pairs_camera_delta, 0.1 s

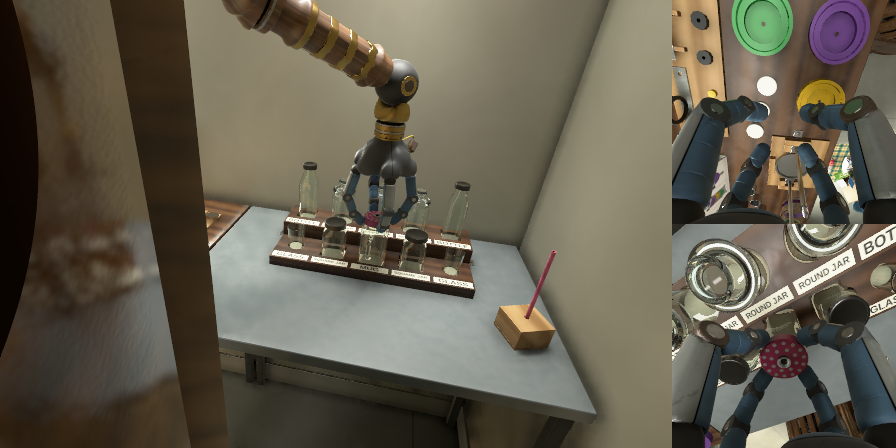R 91 -15 821, -8 88 46, 10 47 -88, 54, tips 0 -37 178, 37 -3 179, 3 36 178, -36 2 178. L -520 -77 762, -7 88 46, 65 40 -65, 59, tips 0 39 179, 40 0 179, 0 -39 179, -39 0 179. Base. Camera 493, 7 -88 -47

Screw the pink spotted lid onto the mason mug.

R: position x=+0 y=-1 z=-1 rotation rx=+0.0 ry=-0.4 rz=-0.3 grip=+4 thumb thumb_x=+0 thumb_y=-2 thumb_z=+0 index index_x=+3 index_y=-1 index_z=+0 middle middle_x=+0 middle_y=+2 middle_z=+0 ring ring_x=-2 ring_y=+1 ring_z=+0 | L: position x=+0 y=+0 z=+0 thumb thumb_x=+0 thumb_y=+0 thumb_z=+0 index index_x=+0 index_y=+0 index_z=+0 middle middle_x=+0 middle_y=+0 middle_z=+0 ring ring_x=+0 ring_y=+0 ring_z=+0 | base forward=+0 left=+0 turn_left=+0.0
